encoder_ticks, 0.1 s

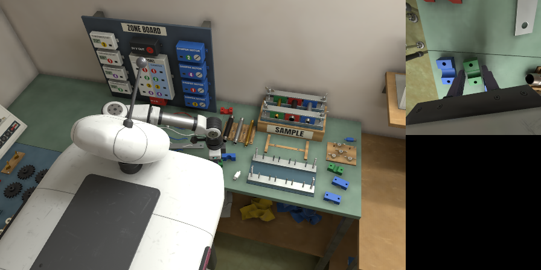R joints -54 105 101 132 85 72 -2, 590 -58 871, -1 0 -100, 96 29 -1, 39. Torso joints 639. Base. Camera -185 -329 2034, 60 24 -76, 29 -95 -8
1429,3241,3200,3548,3019,2869,2028,39,639,0,0,2048

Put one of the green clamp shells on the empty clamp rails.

1431,3238,3208,3548,3028,2865,2026,39,639,0,0,2048
